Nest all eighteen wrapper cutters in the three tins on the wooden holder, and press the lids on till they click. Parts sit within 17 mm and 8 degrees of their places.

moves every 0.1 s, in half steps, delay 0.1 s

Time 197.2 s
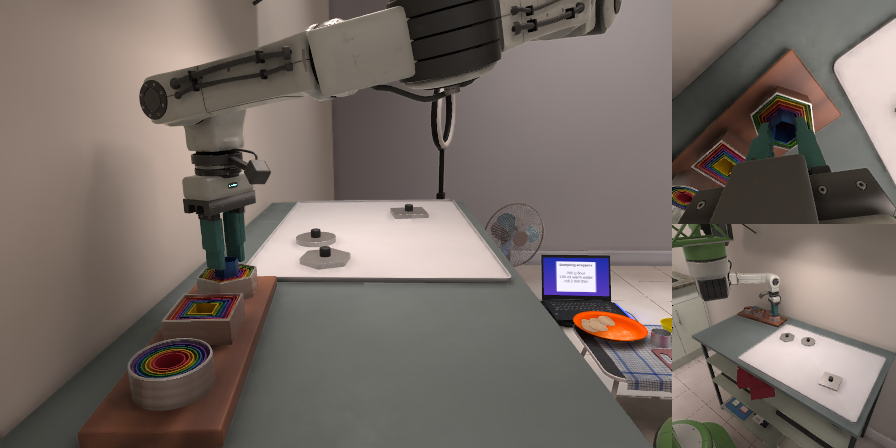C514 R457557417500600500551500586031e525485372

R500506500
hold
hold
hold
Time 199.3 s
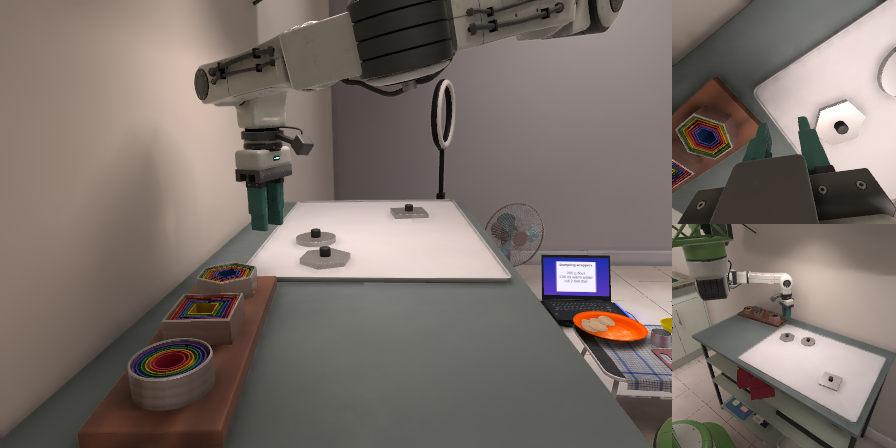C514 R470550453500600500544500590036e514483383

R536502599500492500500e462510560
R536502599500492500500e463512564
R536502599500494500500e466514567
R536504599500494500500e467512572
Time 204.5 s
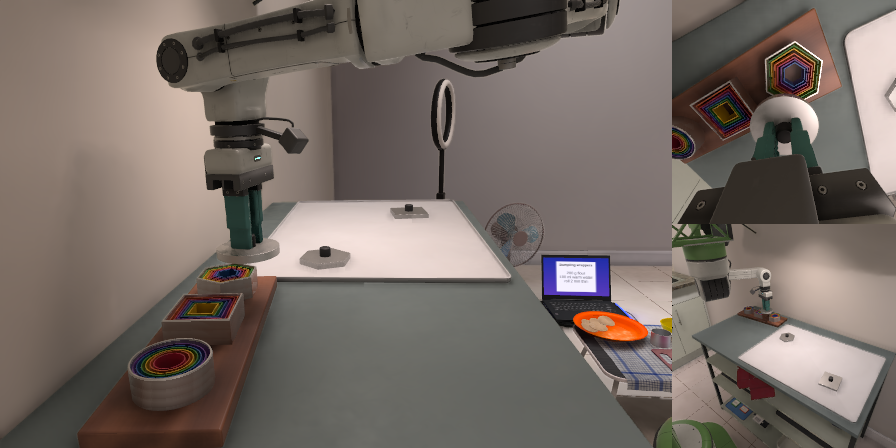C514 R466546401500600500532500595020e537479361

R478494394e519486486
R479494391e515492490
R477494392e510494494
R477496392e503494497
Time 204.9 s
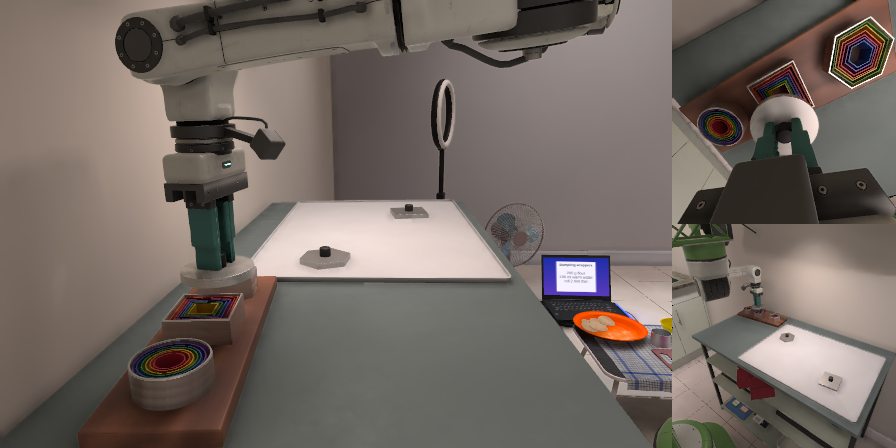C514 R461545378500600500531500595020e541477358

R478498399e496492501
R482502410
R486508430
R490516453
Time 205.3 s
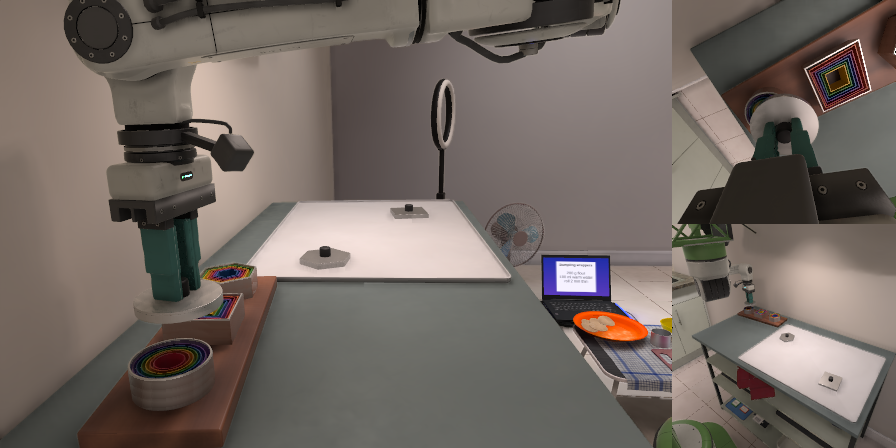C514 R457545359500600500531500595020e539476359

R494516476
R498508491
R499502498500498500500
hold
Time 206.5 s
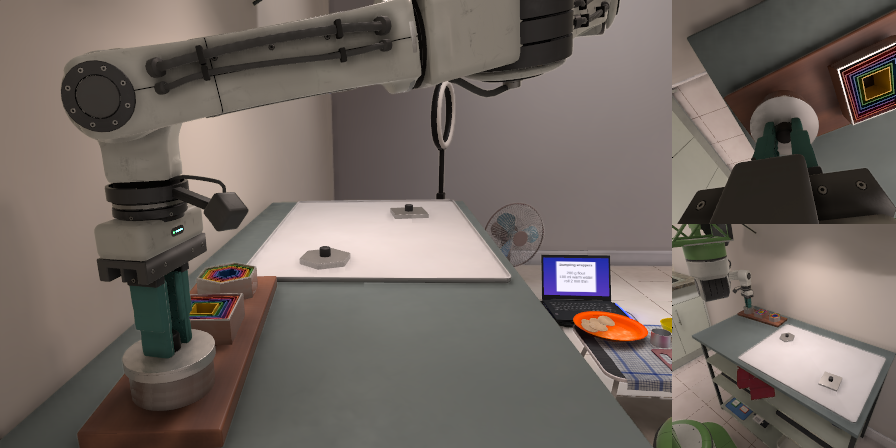C514 R456557356500600500527500596020e537483362

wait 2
R498502501
R498506501
R498510501
R498514501
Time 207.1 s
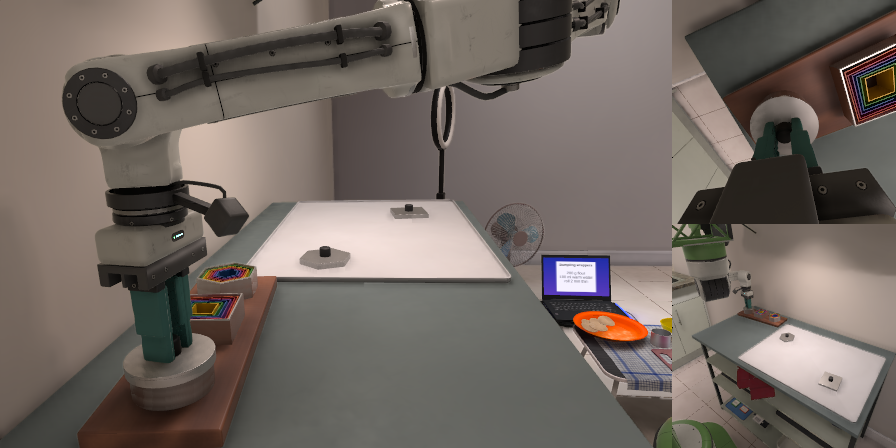C514 R456558356500600500527500596020e537484362

R498518501
R498522501
R498528501
R498532501
R498534501
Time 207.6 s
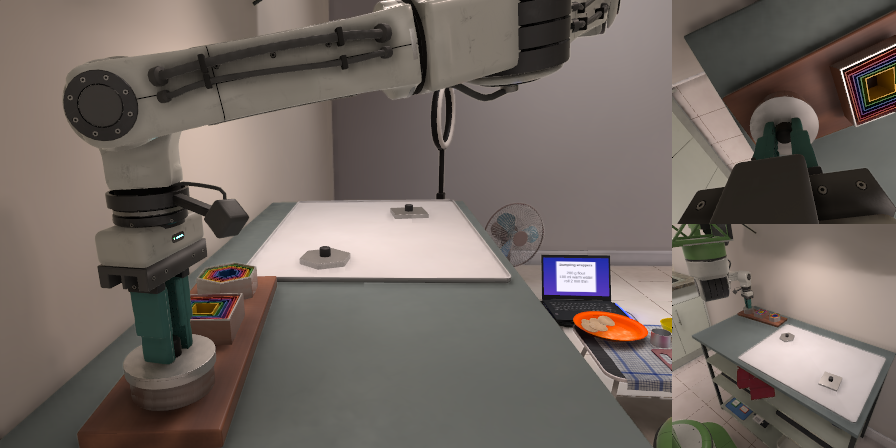C514 R456558356500600500526500596021e537484362

R500536500
R500540500
R500544500e498516507
R498502501500500500500e502498499
Re504504499
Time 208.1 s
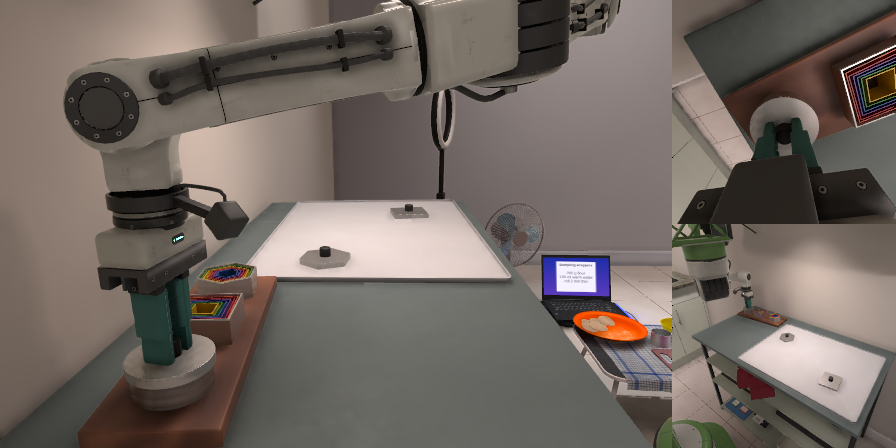C514 R456558356500600500527500596020e537484362

hold
hold
hold
hold
R500498500
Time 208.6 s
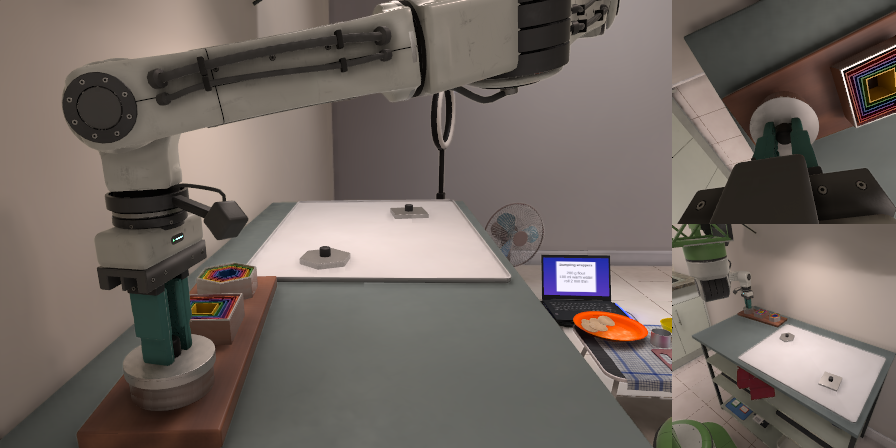C514 R456558356500600500527500596020e537484362

R500496500
hold
hold
R500498500
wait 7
R500500500500500500515
hold
hold
hold
hold
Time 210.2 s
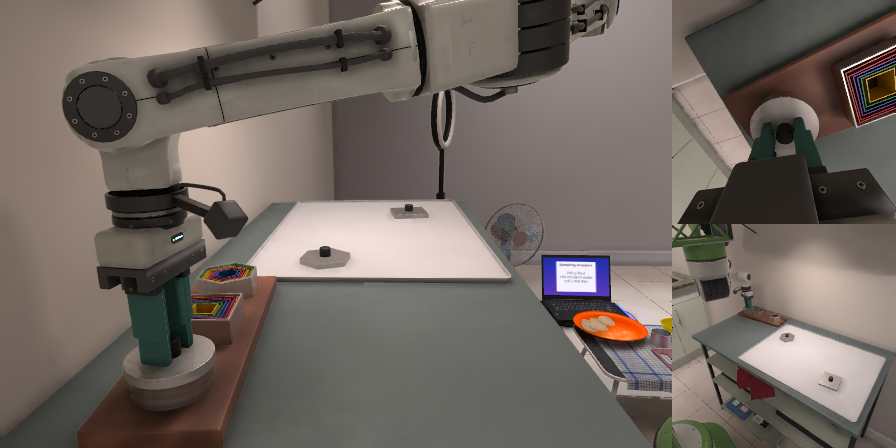C514 R456558356500600500527500596034e537484362

hold
R501494502
R503470503
R505450512
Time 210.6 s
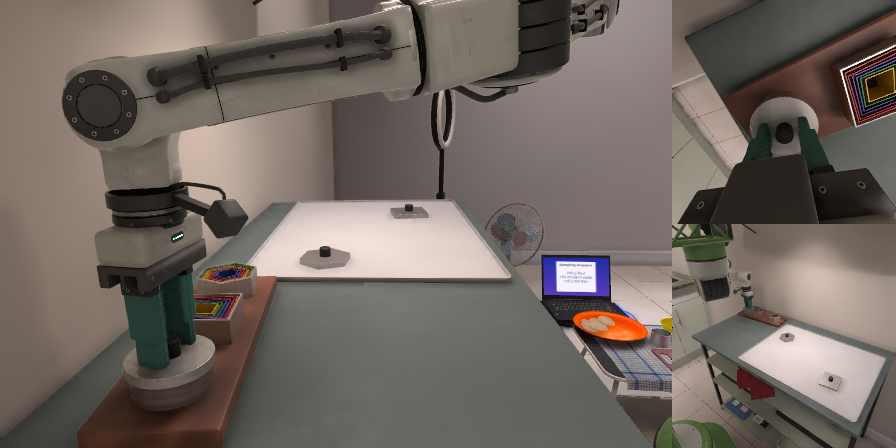C514 R456556356500600500527500596035e537483362

R516448536500498500500
R530462564
R540480585500496500500e532490479
R544494595e531496484
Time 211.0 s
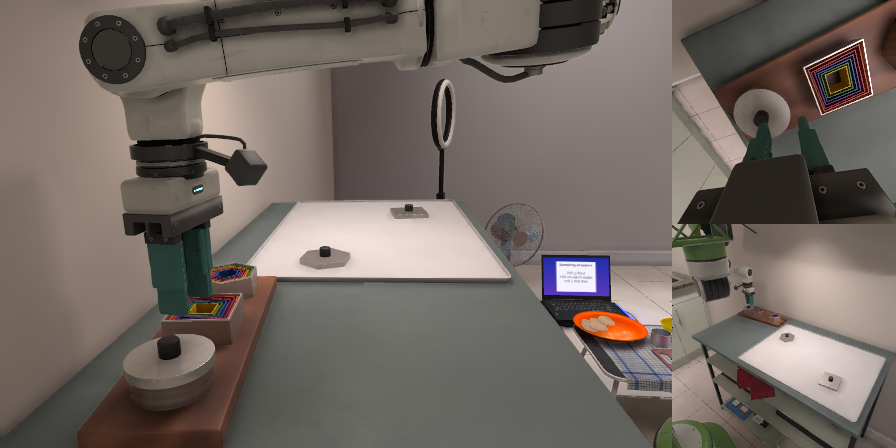C514 R462547368500600500525500597035e543480357

R546502601500496500500e520504490
R544504602502496499500e514510495
R546502601502494499500e507510499
R544502602e501510502
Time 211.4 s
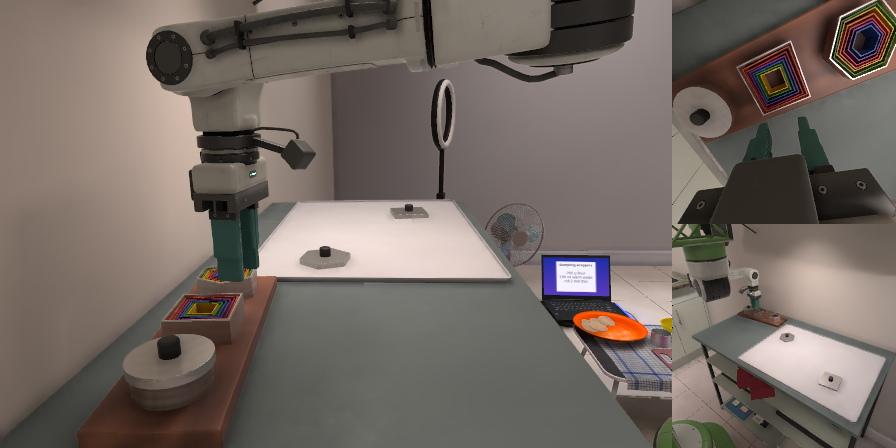C514 R471548389500600500522500598035e546481356

R544504602502496499500e494512505
R546502601502496499500e487512509
R546500601500496500500e479510513
R546502601500496500500e475514517
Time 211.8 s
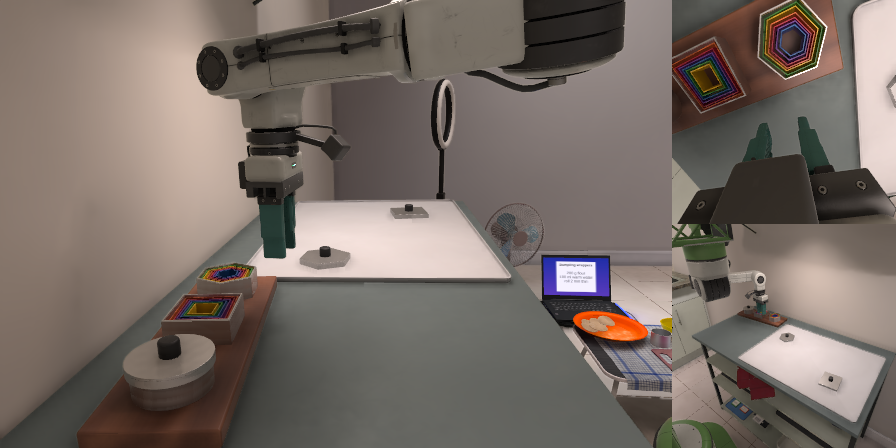C514 R481548411500600500519500598035e544483358

R544502602502496499500e467518523
R546502601502496499500e463518527
R545502599500496500500e457518533
R545502599500496500500e452520539
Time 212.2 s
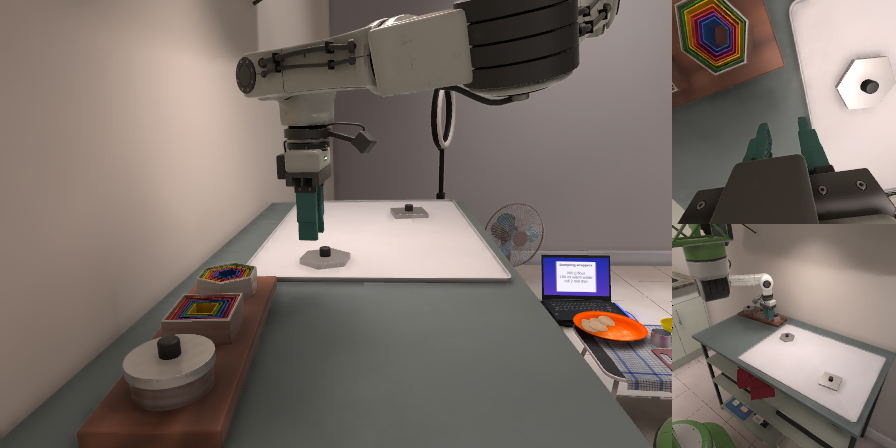C514 R491549432500600500516500599035e536487363

R546502601502496499500e447520546
R544502602502496499500
R545502599500496500500
R545502599500496500500
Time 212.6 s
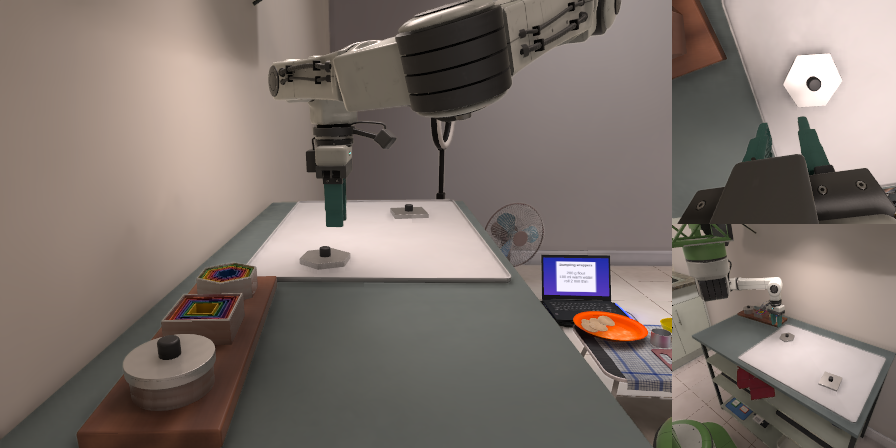C514 R500549454500600500513500599035e524491375

R546502601500496500500e441522578
R546502601500496500500e442520586
R546502601500496500500e446522590
R545502599502496499500e453524598
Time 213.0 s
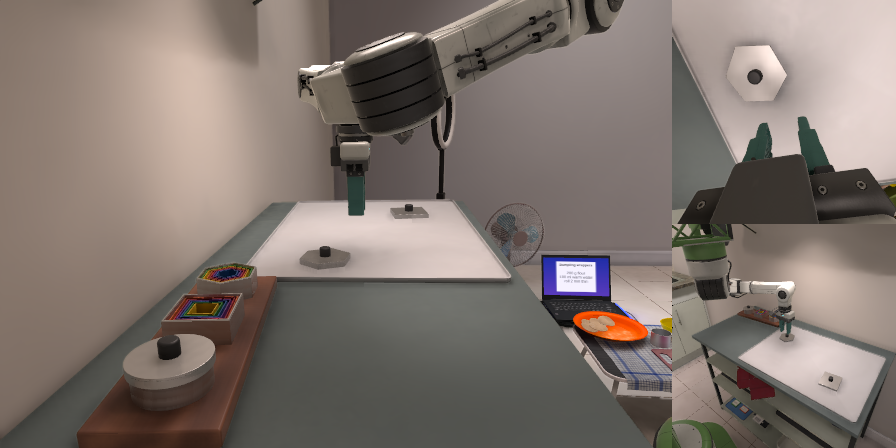C514 R510550475500600499510501600035e512496393

R543502601502496499500e458522604
R545500599500496500500e463520607
R546502601500496500500e470518611
R546502601501496502500e477516613
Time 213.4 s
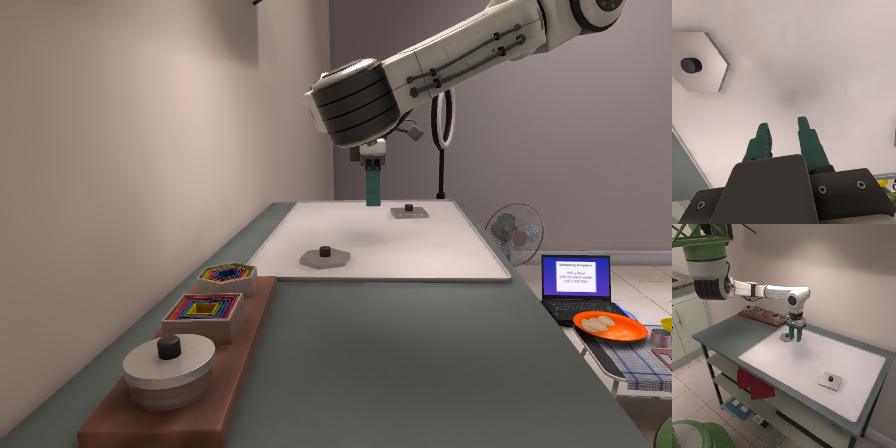C514 R519550497500600499507501600035e504500416

R545502599501496502500e486514614
R545502599500496500500e493512613
R545502599500496500500e498506613
R546502601503496500500e506504609
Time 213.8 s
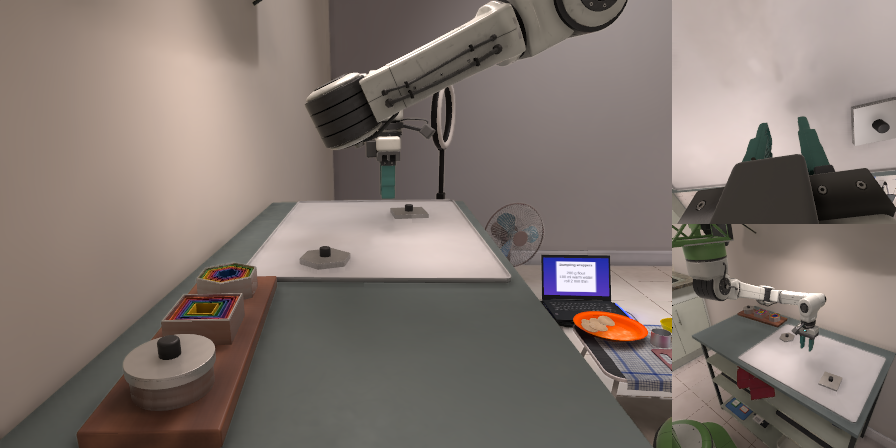C514 R529551518500600499503501600035e502503441

R546502601503496500500e513502609
R545502599500496500500e520500608
R545506599500496500500e526496605
R542512596503496500500e531498595
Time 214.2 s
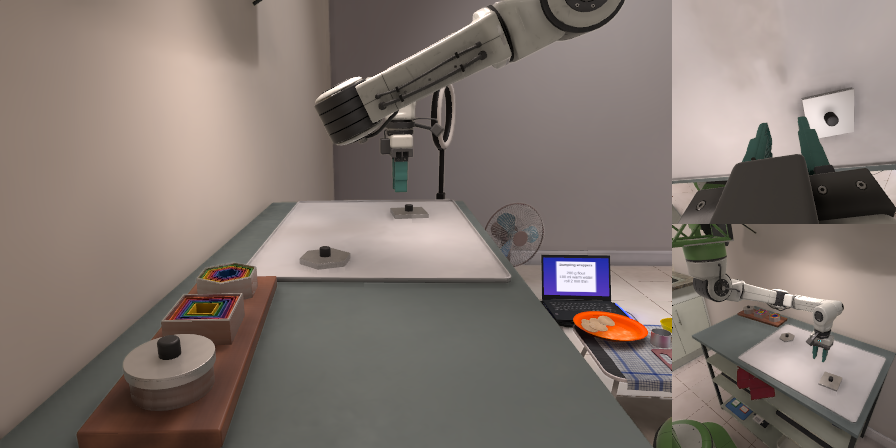C514 R539552539500600499500501600035e506502464

R536526580503496500500e532504576
R526540560500496500500
R513544533
R505536514
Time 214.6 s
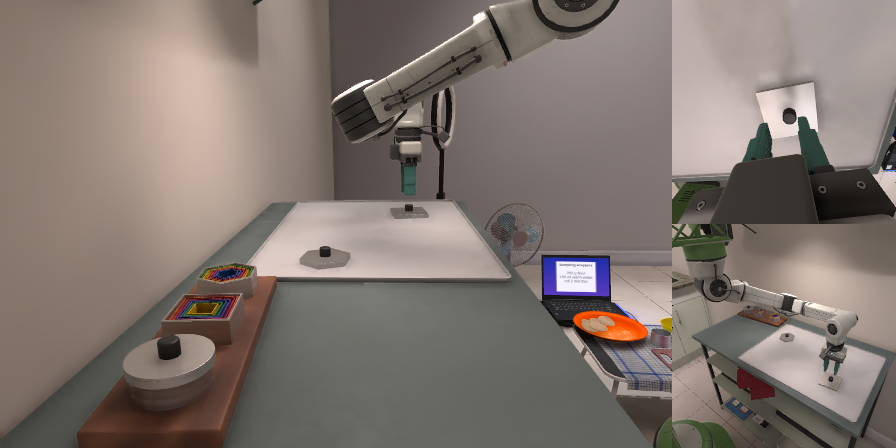C514 R545559553500600499498501600035e512504477

R501520504503500500500
hold
hold
R499502498
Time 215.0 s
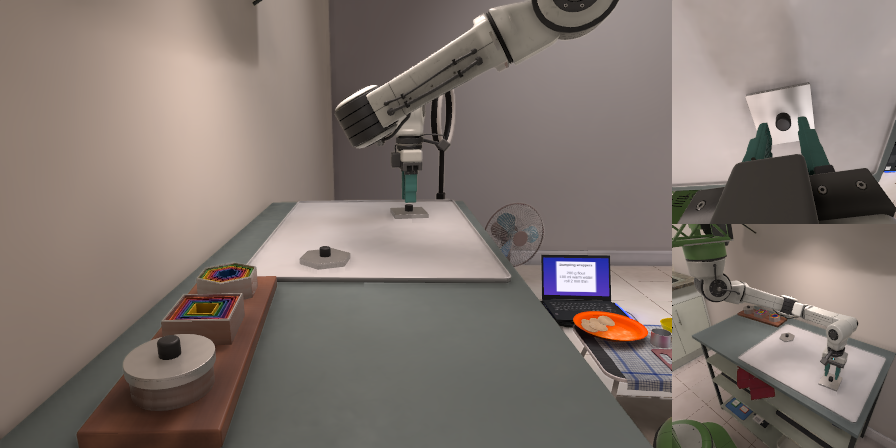C514 R545562553500600500498500600035e513506477

R499516498500498500500
R500530497
R500530497
R500522500
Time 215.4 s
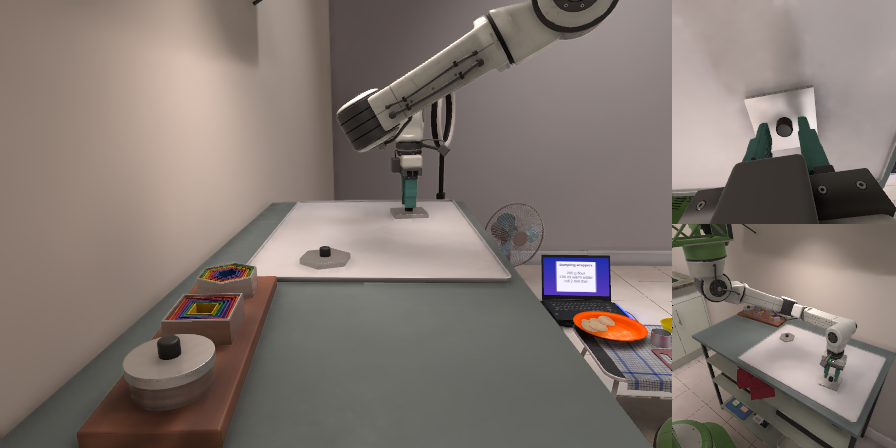C514 R545567553500600500497500600035e514508476

hold
R500502500
hold
hold
R500500500500500500475
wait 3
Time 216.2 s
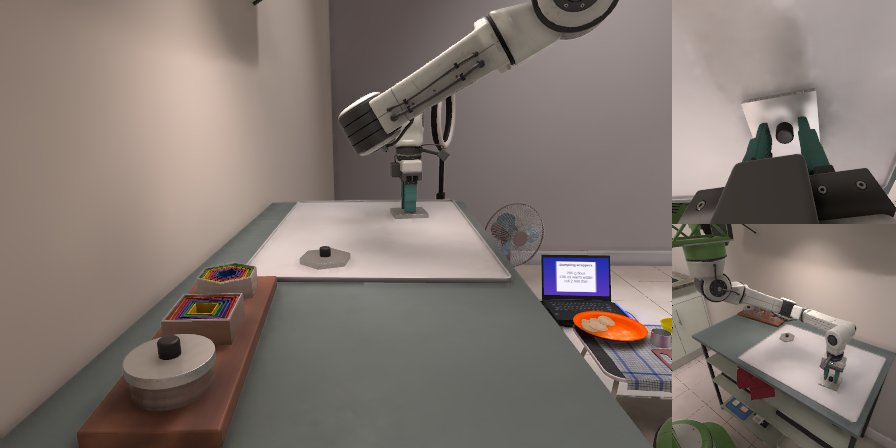C514 R545568553500600500497500600035e515509476

hold
hold
hold
hold
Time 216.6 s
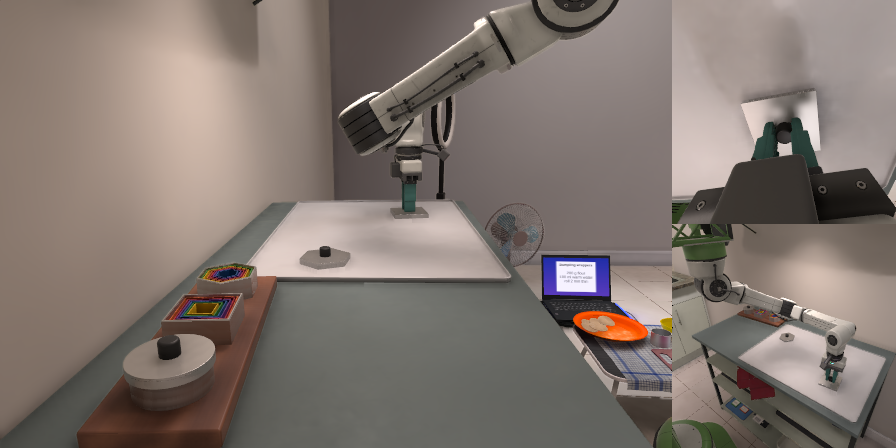C514 R545568553500600500497500600020e515509476

R500486500
R500462500e488478505
R498438494e481468503
R492422485e478466496
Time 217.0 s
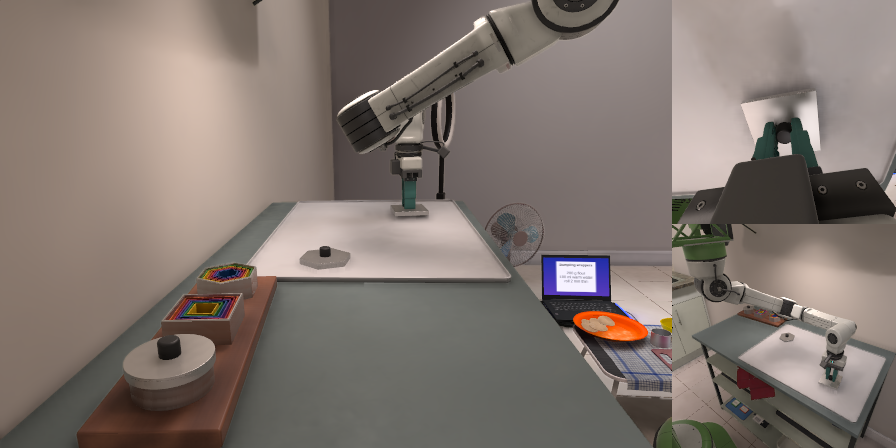C514 R545563553500600500497500600020e512505476

R481426463e472472471
R467446436e467484441
R454468415e466498413
R451484405e468496403
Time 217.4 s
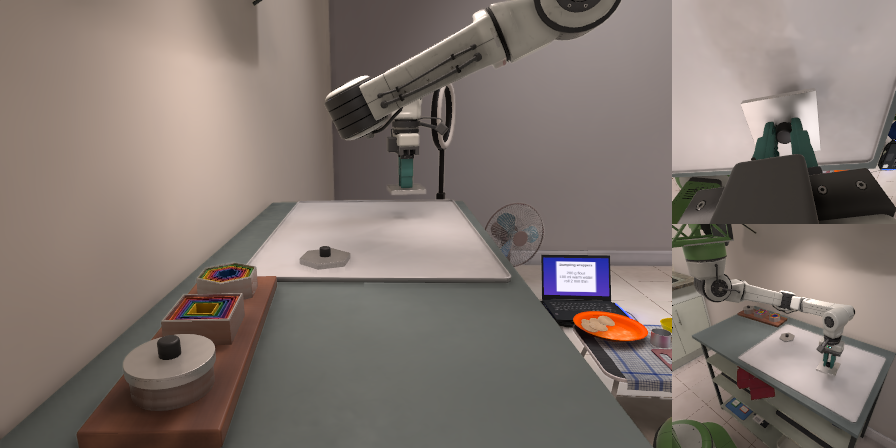C514 R539550543500600501497499600020e506502465

R451494402e465476397
R450498403e470472393
R450498403500502500500e483484390
R448496402e494492388
